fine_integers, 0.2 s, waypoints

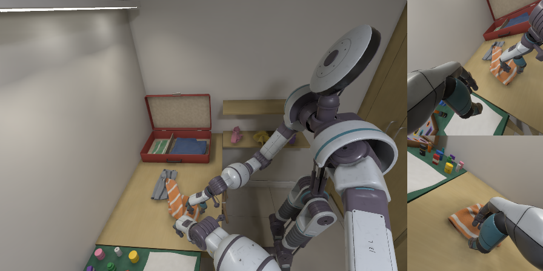R 600 61 40, 7 0 -100, 100 0 7, 34, tips 21 31 153, 30 85 154, 6 85 154. L 597 297 205, 7 -5 -100, -81 57 -9, 38, tips 22 -29 153, 30 -87 155, 6 -87 154. Base. Camera 441 740 1056, 10 -82 -56, -99 -9 -6
59951,6118,3973,21913,21823,720,3375,2136,3110,15285,2953,8539,15421,583,8513,15446,59686,29681,20510,-14282,27513,-1177,3782,2163,-2871,15293,2976,-8706,15471,587,-8679,15424,0,0,0

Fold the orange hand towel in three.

59927,6117,2382,21905,21814,763,3407,2158,3050,15270,2950,8546,15420,580,8507,15450,59699,29679,20533,-14280,27510,-1179,3784,2166,-2877,15294,2973,-8702,15473,585,-8676,15419,9,-2,1
